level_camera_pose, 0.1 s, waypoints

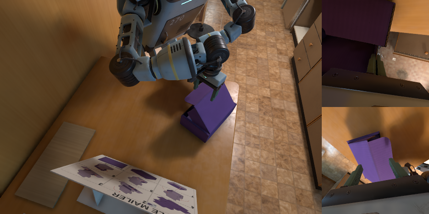R 181 576 476, 3 100 1, -70 1 72, 76. L 279 671 581, 69 28 -67, 70 -1 72, 2. Base. Camera 1544, 1 82 57, 100 -1 0
R545644369503600501430501572076 L570668395569528433570499572002 B500500500

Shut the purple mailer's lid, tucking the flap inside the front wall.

R547655370498600501427498569076 L570668395569529434570499572000
